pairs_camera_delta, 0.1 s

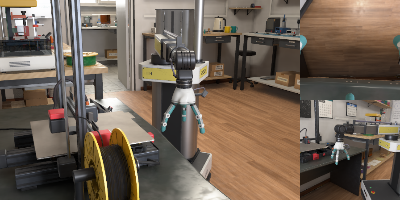R 125 96 1218, 0 96 26, -14 26 -95, 142, tips 0 -82 147, 71 41 147, -71 41 146. Camera 442, 0 -96 -26

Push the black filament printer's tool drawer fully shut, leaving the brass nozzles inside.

done
